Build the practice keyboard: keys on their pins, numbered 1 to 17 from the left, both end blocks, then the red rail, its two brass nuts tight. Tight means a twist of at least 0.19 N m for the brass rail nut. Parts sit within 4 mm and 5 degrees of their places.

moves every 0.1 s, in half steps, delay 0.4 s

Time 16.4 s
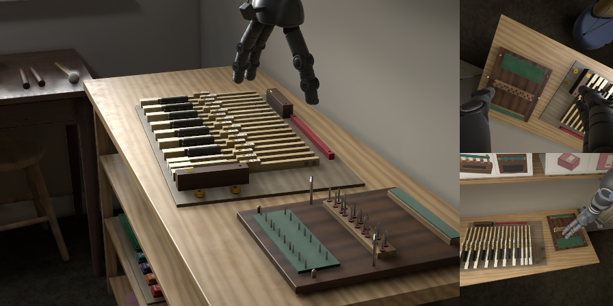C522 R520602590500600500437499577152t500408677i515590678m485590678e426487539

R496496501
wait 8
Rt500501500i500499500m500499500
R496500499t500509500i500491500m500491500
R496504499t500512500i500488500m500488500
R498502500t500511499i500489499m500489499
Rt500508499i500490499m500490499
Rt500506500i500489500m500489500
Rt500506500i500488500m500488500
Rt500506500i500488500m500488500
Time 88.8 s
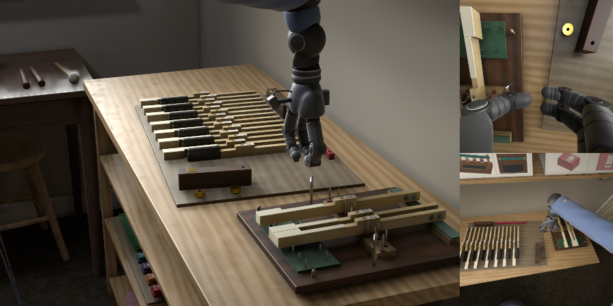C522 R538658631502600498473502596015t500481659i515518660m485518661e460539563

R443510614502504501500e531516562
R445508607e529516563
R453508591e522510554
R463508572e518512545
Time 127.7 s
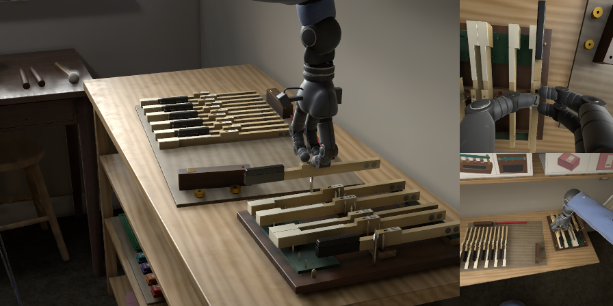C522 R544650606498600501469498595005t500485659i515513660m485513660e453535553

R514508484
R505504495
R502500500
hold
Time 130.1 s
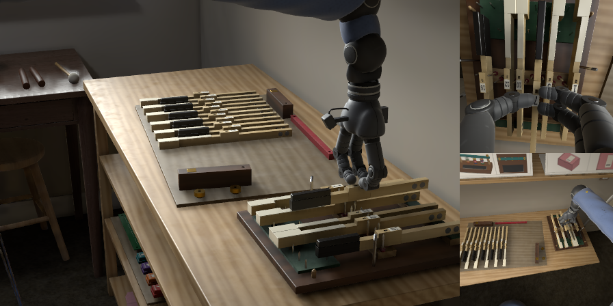C522 R563655592502600498469503595005t500485659i515513660m485513660e460539562

R496506501
R496510501
R498514500
R498514500
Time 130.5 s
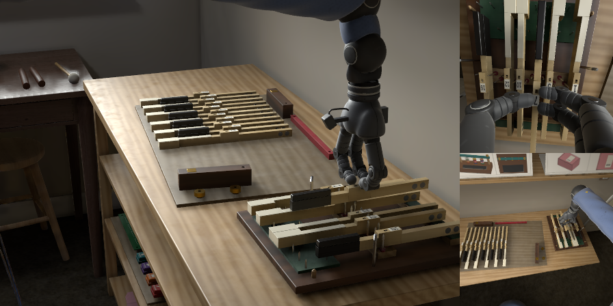C522 R563655592502600498469503595005t500485659i515513660m485513660e460539563

R496516501
R496514501
R496510501
R496506501t500506496i500496498m500496497
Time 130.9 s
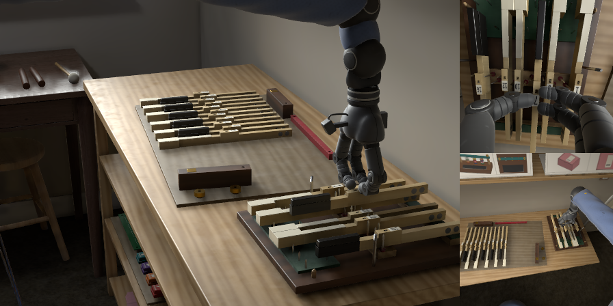C522 R563658592502600498469503595005t500485659i515513660m485513660e460541563

R496502501t500502498i500499499m500498499
Rt500499500i500501500m500501500
Rt500498500i500502500m500502500
Rt500496500i500504500m500504500
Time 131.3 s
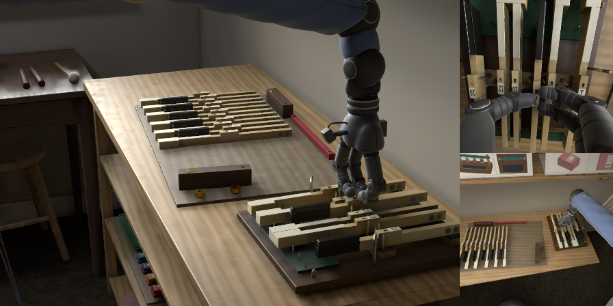C522 R563663592502600498469503595005t500485659i515513660m485513660e461543563

Rt500496500i500504500m500504500
hold
hold
hold
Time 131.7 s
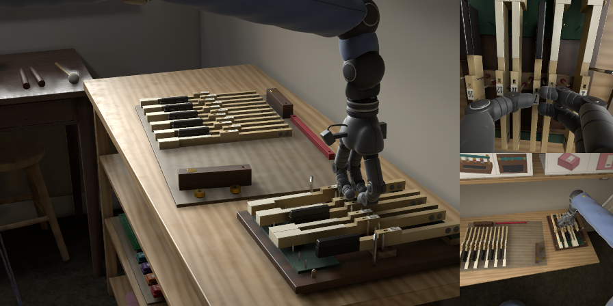C522 R563663592502600498469503595007t500484659i515514660m485513660e460543563

hold
R497484505
R492472510e508488514
R481472532
R469478557
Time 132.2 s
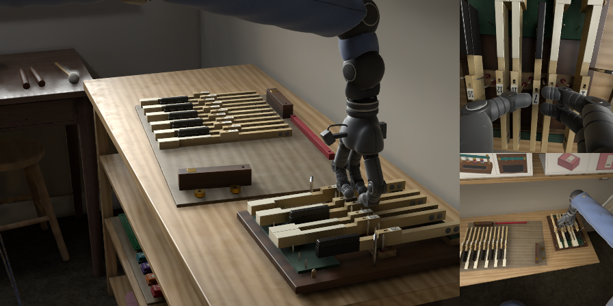C522 R563663592502600498469503595014t500481659i515517660m485517660e460543563

R454482584
R444484603
R441490614500502502500e512494522
R439500617e516496529
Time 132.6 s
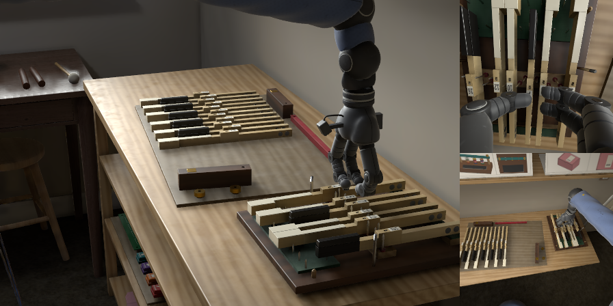C522 R559659599503600498469503595015t500481659i515517660m485517660e459540562

R438504619502504501500e518504530
R437506617e519506532
R439506617503502503500e523508540
R439506617503504503500e523510542
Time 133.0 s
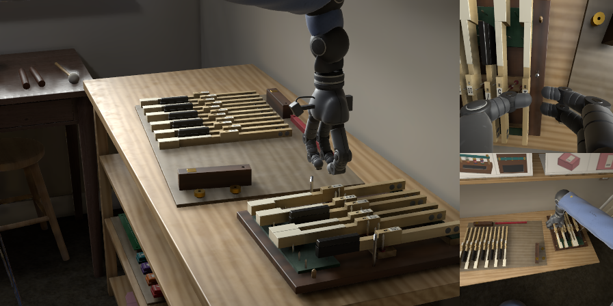C522 R549657619503600497470504595015t500481659i515517660m485517660e460538563

R438506619e525508549
R437506617502502501500e526508553
R437506617505504503500e527512557
R437506617e526512561
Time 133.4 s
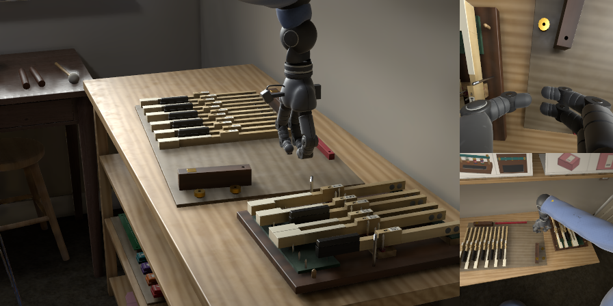C522 R535659645502600498472502596015t500481659i515517660m485517660e464537570

R437508615502502501500e526510568
R439506617502502501500e525510572
R439504615502502501500e524510578
R441506608
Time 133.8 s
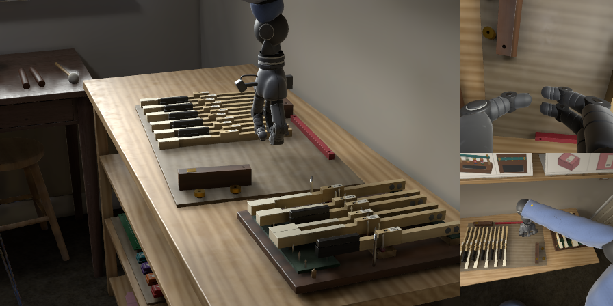C522 R521661671500600499475501597015t500481659i515517660m485517660e469538582

R450504594
R461504572
R473506548
R481508530
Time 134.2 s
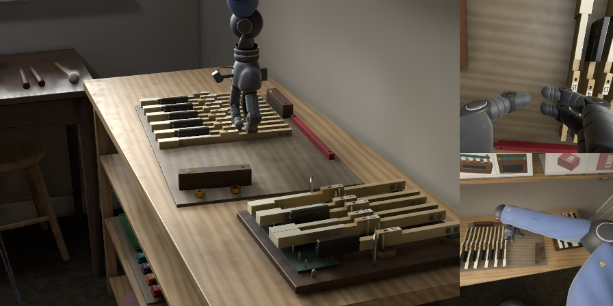C522 R508663697500600500476500597015t500481659i515517660m485517660e475539599

R489508515
R496504507
hold
hold
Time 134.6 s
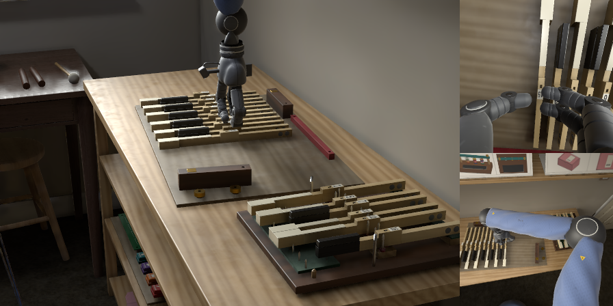C522 R500665711500600500476500597015t500481659i515517660m485517660e478542612

R496498501
hold
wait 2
R500498500
Re500498502
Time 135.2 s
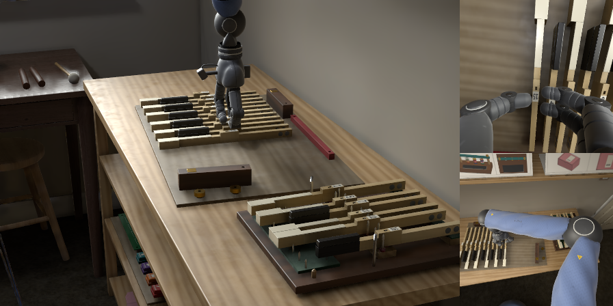C522 R500666712499600501476499597015t500481659i515517660m485517660e478543613

hold
hold
hold
hold
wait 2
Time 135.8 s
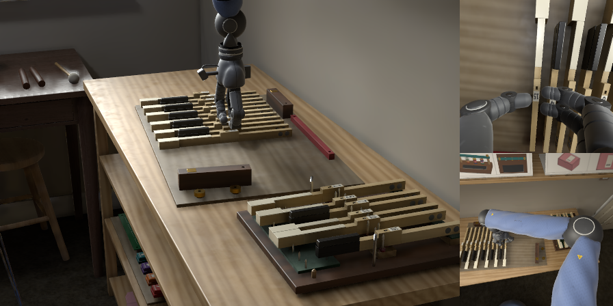C522 R500666712499600501476499597015t500481659i515517660m485517660e478542613

R496500501
R496504501
R499512502
R499516502
R496514501
R498508500
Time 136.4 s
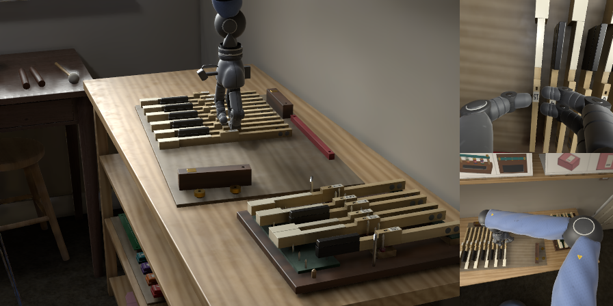C522 R500667712499600501476499597015t500481659i515517660m485517660e478542613

hold
hold
Rt500506500i500496500m500496500
Rt500507500i500495500m500495500
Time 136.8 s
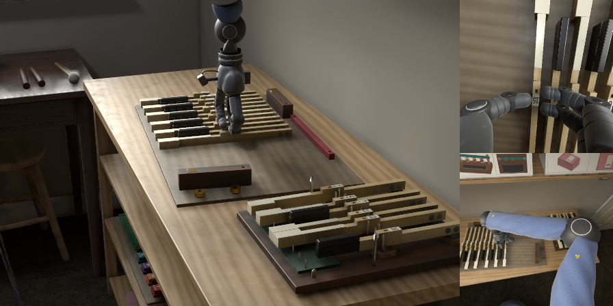C522 R500670712499600501476499597015t500481659i515517660m485517660e479544614

Ri500495500m500495500
Rt500501500i500495500m500495500
Rt500501498i500498499m500499499
Rt500504496i500497497m500497497
Rt500508495i500496497m500496497
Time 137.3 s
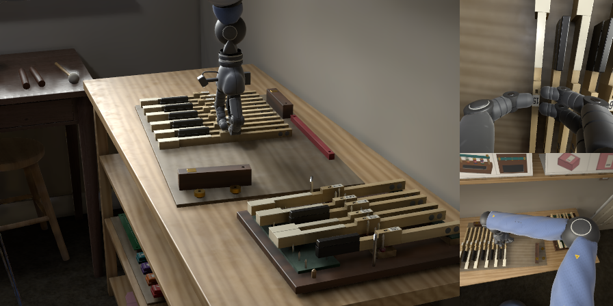C522 R500670712499600501476499597007t500485659i515515660m485514660e479545614

Ri500495497m500495497
Ri500494497m500494497
hold
hold
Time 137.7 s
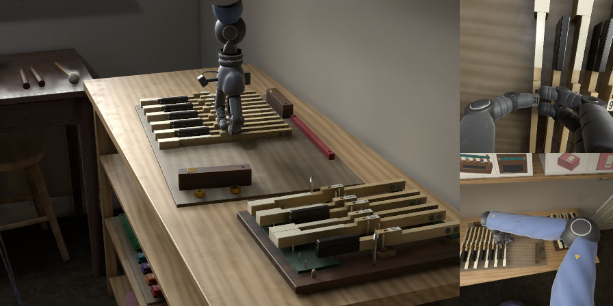C522 R500670712499600501476499597006t500485659i515513660m485513660e479545614

R496486501
R500474498
R506464482
R513462462
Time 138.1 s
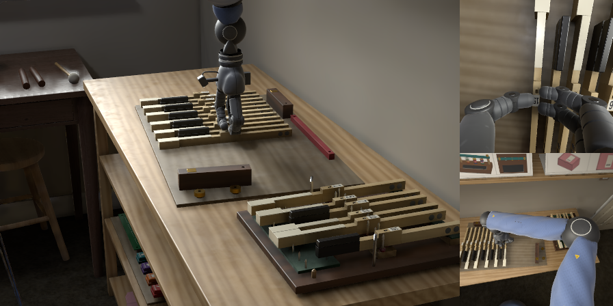C522 R500670712499600501476499597006t500485659i515513660m485513660e479545614

R526468433e486480446
R540476405e481484424
R546478389e478494413
R550476382e474492414
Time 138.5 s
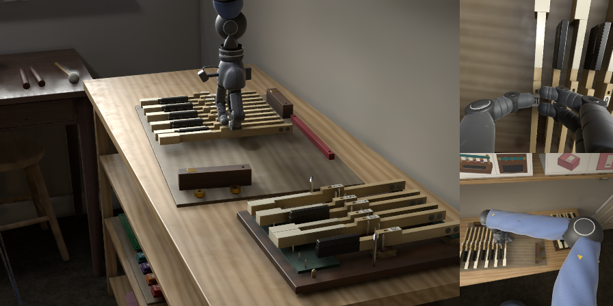C522 R501666710500600501476499597006t500485659i515513660m485513660e478542611

R550478380498498500500e473496418
R548476382498496500500e472500423
R549476384e469494427
R550478380498498499500e468494434
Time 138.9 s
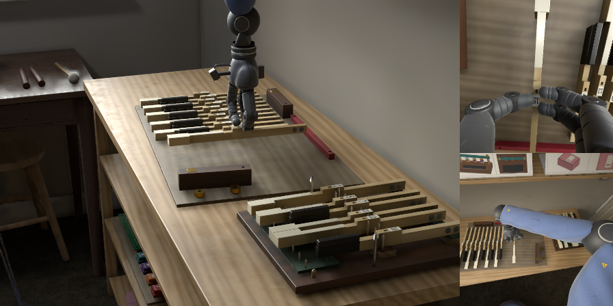C522 R509661691500600501476499597006t500485659i515513660m485513660e474539595

R548476382e470498440
R548478382498498499500e471500445
R550478382500496498500e473500451
R550478380e474500455
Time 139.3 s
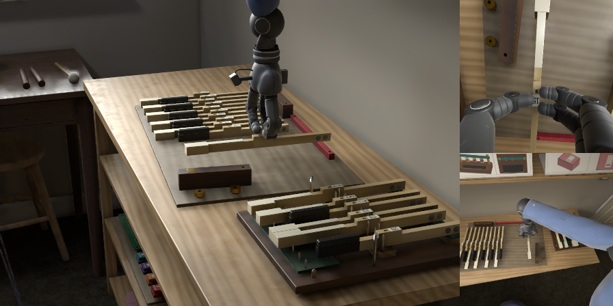C522 R521656664499600501474499597006t500485659i515513660m485513660e467537577

R548480382498498499500e478502464
R550482382498496499500e485504475
R548490382e489508480
R548496382498498499500e492510486
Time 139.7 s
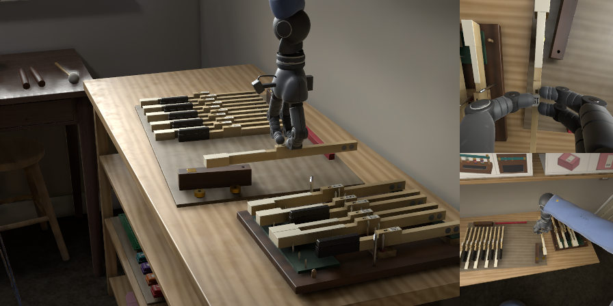C522 R534652634499600501472499596006t500485659i515513660m485513660e458536560

R550500382498498499500e499512494
R550500382e504516501
R549502384498498499500e511516512
R546502389e518516520
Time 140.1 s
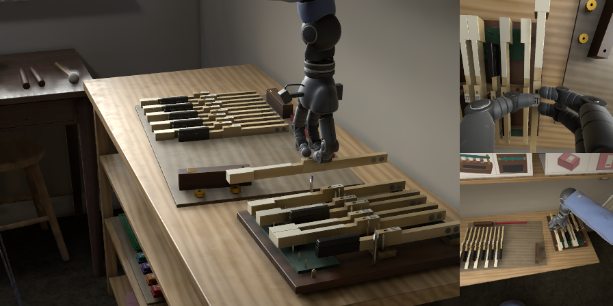C522 R544650611499600501470499595006t500485659i515513660m485513660e454536555

R540500407e521516526
R530500426
R520502449
R512506468
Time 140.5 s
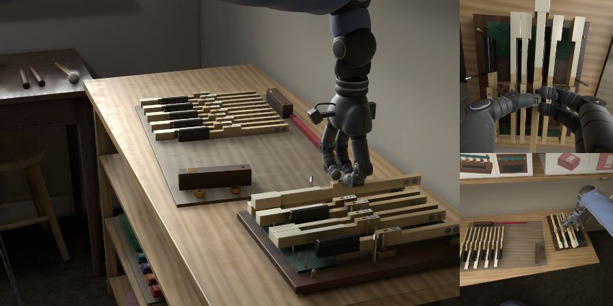C522 R556651584499600501468498595006t500485659i515513660m485513660e454538554

R506506484
R501502496
R498498500
hold
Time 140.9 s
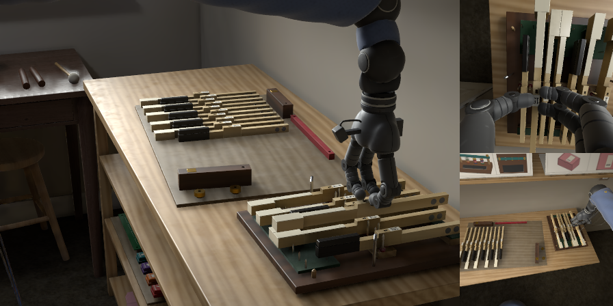C522 R564652566499600501468499595006t500485659i515513660m485513660e457540557

R496496501
hold
hold
hold
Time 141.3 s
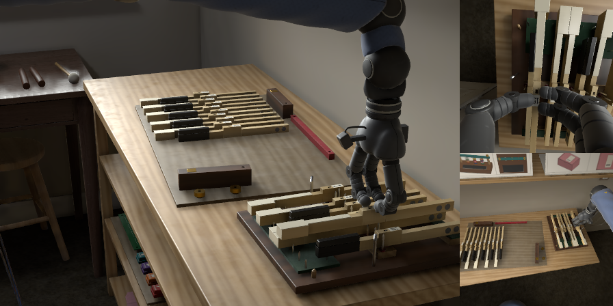C522 R565654563500600500468500595006t500485659i515513660m485513660e457541558

R495496503
hold
hold
R496494501
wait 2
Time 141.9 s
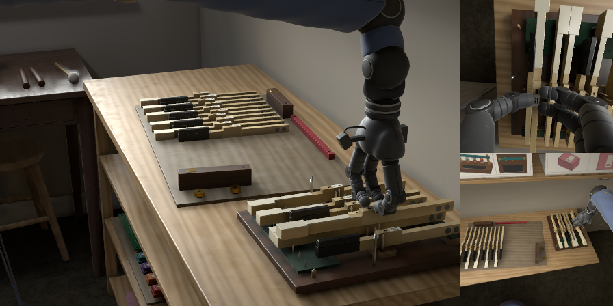C522 R565654564500600500468500595006t500485659i515513660m485513660e457541558

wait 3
R499496504500500498500
R503500505
R507502504499502496500
R510502506499502494500
R507500504
R505496503
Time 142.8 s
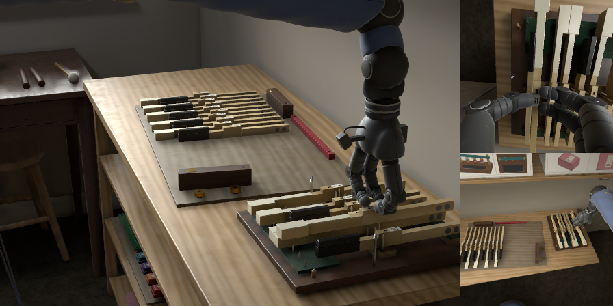C522 R565654564500600500468500595006t500485659i515513660m485513660e457541558

R503496503
hold
hold
hold
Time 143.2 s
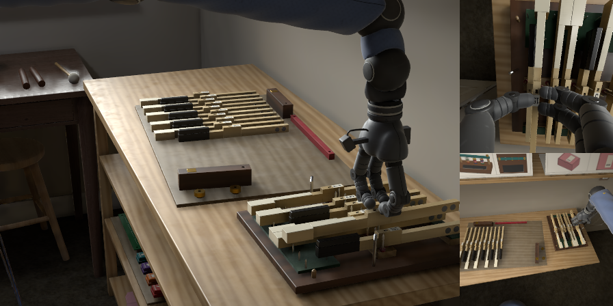C522 R568655565503600499469501595006t500485659i515513660m485513660e458542559

R496498501
R496502501
R496506501
R496508501
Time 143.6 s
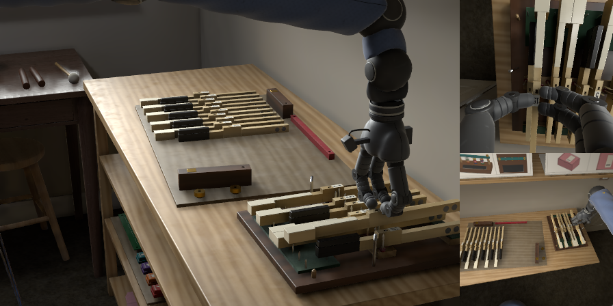C522 R568655565503600499469501595006t500485659i515513660m485513660e458543559

R496512501
R497514503
R497516503
R496514501
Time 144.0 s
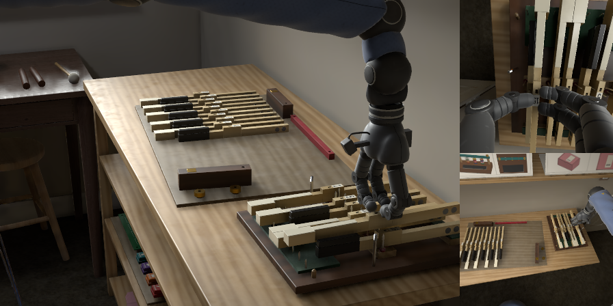C522 R568657565503600499469501595006t500485659i515513660m485513660e459544559

R496510501
R496506501t500506497i500496498m500495498
R496502501t500502499i500499499m500498499
Rt500499500i500501500m500501500
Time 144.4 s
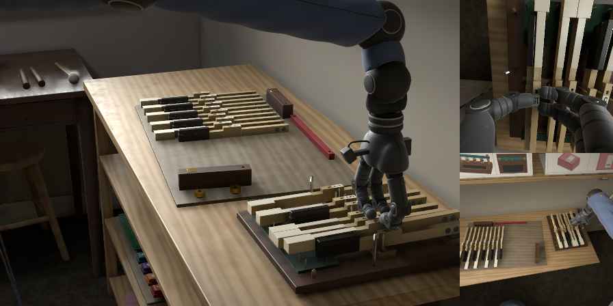C522 R568662565503600499469501595006t500485659i515513660m485513660e459546559

Rt500497500i500502500m500502500
Rt500496500i500504500m500504500
Rt500496500
hold
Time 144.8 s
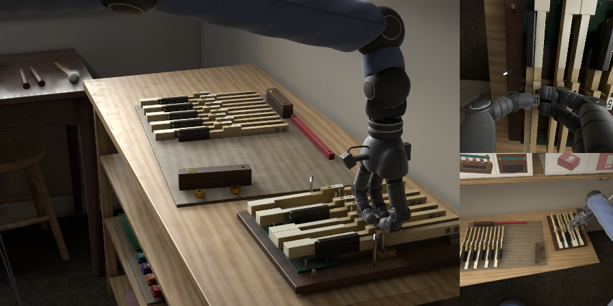C522 R568663565503600499469501595006t500485659i515514660m485514660e459547559

hold
R497496503498500500500
hold
hold
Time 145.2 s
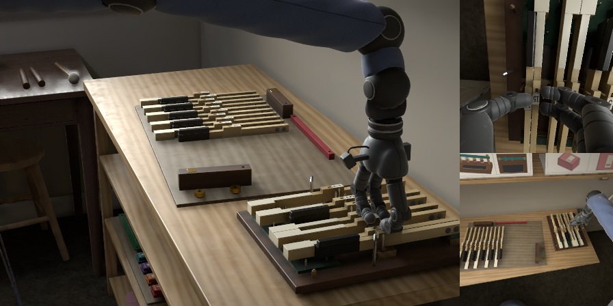C522 R568663565503600499469501595014t500481659i515517660m485517660e459547559

hold
R495484503
R492472510
R482474534e501490504
R472482561t500501500e495488497
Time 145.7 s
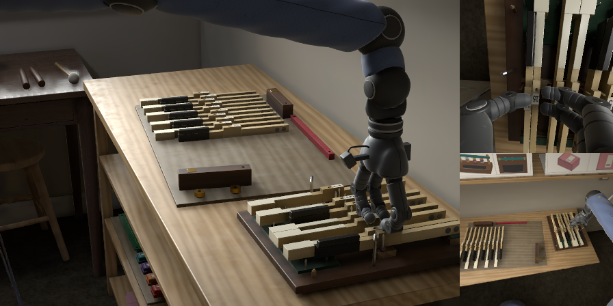C522 R568663565502600499469502595015t500480659i515517660m485517660e459547560

R461486589e498490499
R452488611e498492499
R447490621e503496505
R448488625502502501500e504496509
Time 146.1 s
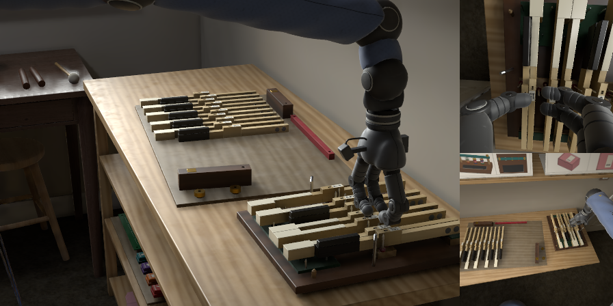C522 R567660568503600499469502595015t500480659i515517660m485517660e458544558

R448490625e511498518
R446492626503502503500e517500527
R446498626503504503500e521502532
R448502625e524504537
